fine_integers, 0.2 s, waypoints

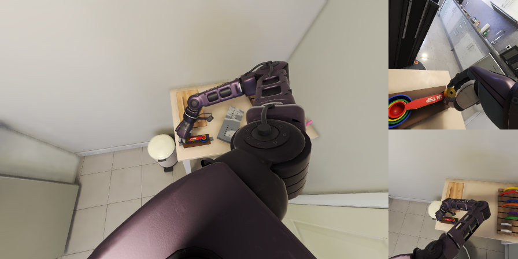R 324 -184 44, 0 0 -100, -23 97 0, 17, tips 13 23 105, 21 53 106, 5 53 105, -8 34 49, -18 33 44. Base. Head -40 62. Camera 100 -45 629, 36 -31 -88, -65 -76 0
32437,-18429,4426,-3554,31171,56,1725,1254,2329,10459,2084,5329,10598,478,5298,10494,-848,3392,4892,-1758,3277,4442,0,0,0,-7038,10767

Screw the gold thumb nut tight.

32484,-18474,4355,4337,31095,-107,300,1649,4666,9638,1810,3926,10086,479,4254,10005,-886,3407,4872,-1746,3374,4371,-6,9,5,-7030,10766
